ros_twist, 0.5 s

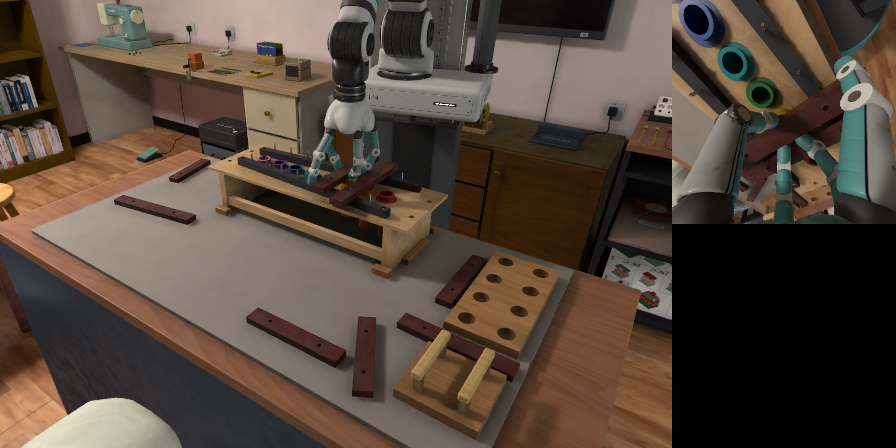R 469 -7 163, 0 -1 -100, 24 97 -1, 30, tips 0 -24 145, 89 -29 145, 14 18 146, -13 18 145, -89 -29 145. Base. Camera 1354 310 571, -81 -32 -50, -36 93 0

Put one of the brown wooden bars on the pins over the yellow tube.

twist: {linear: {x: 0.000, y: 0.001, z: -0.012}, angular: {x: 0.00, y: 0.00, z: 0.00}}
gripper: {position: 0.015}
thumb: {thumb_x: 0.000, thumb_y: 0.000, thumb_z: 0.000}
index: {index_x: 0.000, index_y: 0.000, index_z: 0.000}
middle: {middle_x: 0.000, middle_y: 0.000, middle_z: 0.000}
ring: {ring_x: -0.003, ring_y: -0.001, ring_z: 0.000}
little: {little_x: 0.000, little_y: 0.000, little_z: 0.000}
cmd_vel: {linear: {x: 0.000, y: 0.000}, angular: {z: 0.000}}
